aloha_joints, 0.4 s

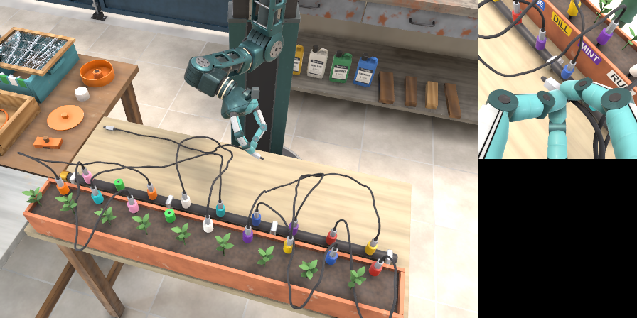R joints 44 -5 111 77 -112 45, 429 -45 190, 75 32 -57, 25 -95 -20, 0, tips 0 1 144, 10 6 151, -10 6 151. Torso joints 776. Base. Camera 1106 -78 982, -63 0 -78, 0 100 0
[0.766, -0.083, 1.945, 1.338, -1.946, 0.780, 0.00, 0.000, 0.001, 0.144, 0.010, 0.006, 0.151, -0.010, 0.006, 0.151, 0.776, 0.000, 0.000, 0.000]

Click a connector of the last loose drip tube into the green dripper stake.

[0.784, 0.114, 1.914, 1.033, -1.965, 0.361, 0.34, 0.000, 0.025, 0.123, -0.033, -0.019, 0.100, 0.033, -0.019, 0.100, 0.776, 0.000, 0.000, 0.000]
